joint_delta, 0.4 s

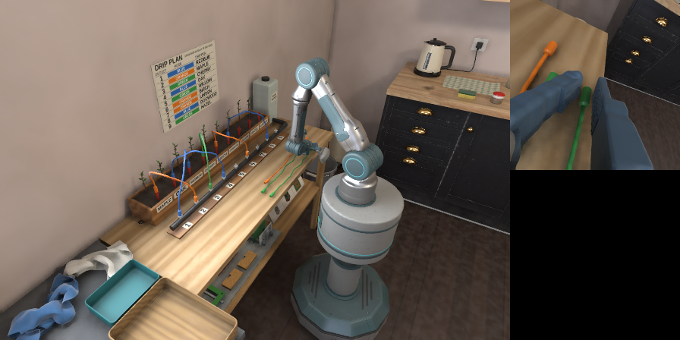R joints 30 38 139 -97 63 -11, 249 -377 28, -32 -83 -45, -95 30 12, 18. Torso joints 92. Base. Camera 170 1177 1001, 21 -78 -60, -97 -25 -1

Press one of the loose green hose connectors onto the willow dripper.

R500516498493501516500
